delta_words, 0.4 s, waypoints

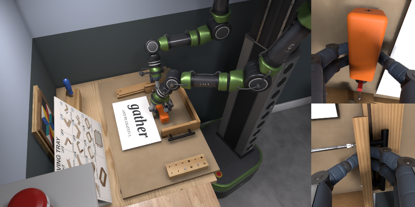R -28 1039 992, -3 100 8, -29 -9 95, 9, tips 0 -13 144, 12 13 145, -12 13 146. L 5 1046 824, 7 99 14, -96 10 -28, 35, tips 0 28 145, 12 -25 145, -12 -25 145. Base. Camera 1951, -2 77 64, 100 3 0

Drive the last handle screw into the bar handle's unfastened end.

R right 2 down 4 near 2 tipaway 0 close 9t500530484i500470483m500468481 L left 2 up 1 away 4 tipaway 0 close 15t500462482i500527490m500529488 B500500500
